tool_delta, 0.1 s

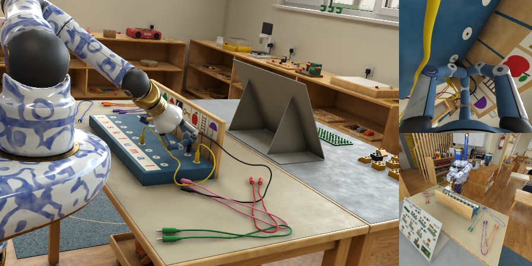R 22 426 1246, 63 69 35, 61 -72 33, 1, tips 0 -7 130, 9 4 133, -9 4 133. Base. Camera 1244, 4 30 95, 99 -12 0

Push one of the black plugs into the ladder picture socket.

R500499501500500500499t500504498i490495492m511495492 B500500500
